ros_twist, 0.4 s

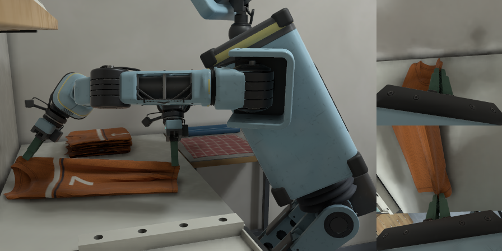R 306 72 858, -13 39 -91, 28 -87 -41, 4. L 730 183 888, 50 37 -78, 29 -92 -25, 3. Base. Camera -9 1208 1251, 23 -95 -23, -97 -23 -1

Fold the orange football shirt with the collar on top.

right_twist: {linear: {x: 0.021, y: -0.068, z: -0.043}, angular: {x: 0.03, y: 0.01, z: 0.00}}
right_gripper: {position: 0.006}
left_twist: {linear: {x: 0.018, y: -0.055, z: -0.061}, angular: {x: 0.01, y: -0.02, z: 0.00}}
left_gripper: {position: 0.005}
cmd_vel: {linear: {x: 0.000, y: 0.000}, angular: {z: 0.000}}
